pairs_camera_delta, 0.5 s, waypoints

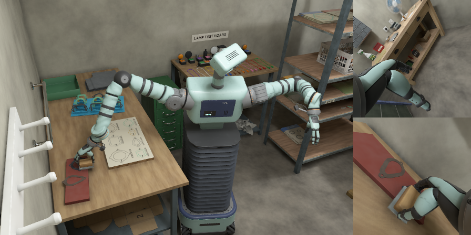R -479 237 1612, -1 84 55, -96 14 -24, 59, tips 13 3 105, 17 75 105, 3 75 105. L 697 103 1597, -1 84 55, -8 -54 84, 81, tips 13 10 103, 18 -89 104, 3 -89 105. Base. Camera 1126, 1 -84 -54

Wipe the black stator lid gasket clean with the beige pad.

R: position x=-56 y=+10 z=-12 rotation rx=-0.4 ry=+0.0 rz=+0.0 grip=-15 thumb thumb_x=+3 thumb_y=+44 thumb_z=-11 index index_x=+0 index_y=-30 index_z=-5 middle middle_x=+1 middle_y=-16 middle_z=-3 | L: position x=+0 y=+0 z=+0 | base forward=+0 left=+0 turn_left=+0.0
